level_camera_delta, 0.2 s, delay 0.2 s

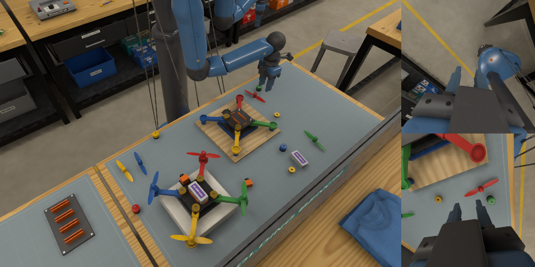R 292 815 925, 0 100 0, -49 0 87, 37. L 326 810 1458, 0 100 0, -20 0 -98, 33. Base. Camera 1720, 0 78 62, 100 0 0

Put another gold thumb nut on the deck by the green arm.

R522515464500445500509 L500500500 B500500500
